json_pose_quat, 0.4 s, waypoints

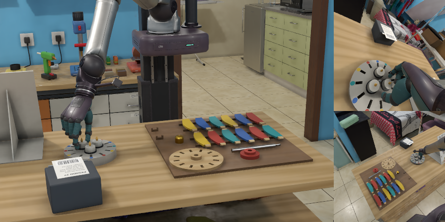R 606 -372 45, 0 0 -100, 82 -57 0, 29, tips 15 16 124, 15 77 125, 6 44 74, -10 41 64, -21 40 59. Base. Camera 1966 -395 561, -93 20 -30, 21 98 -3
{"arm": {"position": [0.606, -0.372, 0.045], "rotation": [0.000, -0.885, -0.465, 0.000], "gripper": 0.029, "thumb": [0.015, 0.016, 0.124], "index": [0.015, 0.077, 0.125], "middle": [0.006, 0.044, 0.074], "ring": [-0.010, 0.041, 0.064], "little": [-0.021, 0.040, 0.059]}, "base": [0.000, 0.000, 0.000]}

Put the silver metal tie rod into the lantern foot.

{"arm": {"position": [0.606, -0.371, 0.054], "index": [0.015, 0.078, 0.125], "middle": [0.006, 0.044, 0.073], "ring": [-0.010, 0.041, 0.065]}}
